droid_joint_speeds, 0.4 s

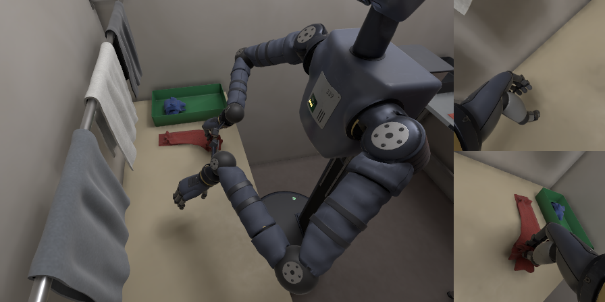R joints 47 48 -84 122 19 -100 116, 428 -223 864, 0 0 -100, 75 -66 0, 0, tips 16 37 125, 22 52 126, 4 52 125, -13 48 122, -27 49 110. L joints 49 32 -70 110 22 -83 68, 519 80 914, 0 0 -100, -100 3 0, 52, tips 15 -13 124, 21 -80 125, 4 -80 125, -13 -81 122, -27 -83 109. Torso joints 766. Base. Camera 462 497 1636, -9 -64 -76, -99 14 0

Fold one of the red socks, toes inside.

[0.19, 0.21, 0.03, -0.04, 0.12, 0.41, -0.47, 1.00, 0.000, 0.000, 0.000, 0.000, 0.000, 0.000, 0.000, -0.002, -0.001, 0.000, 0.000, 0.000, 0.000, 0.000, 0.000, 0.00, 0.00, 0.00, 0.00, 0.00, 0.00, 0.00, 0.46, 0.000, 0.000, 0.000, 0.000, 0.000, 0.000, 0.000, 0.000, 0.000, 0.000, 0.000, 0.000, 0.000, 0.000, 0.000, 0.000, 0.000, 0.000, 0.000]
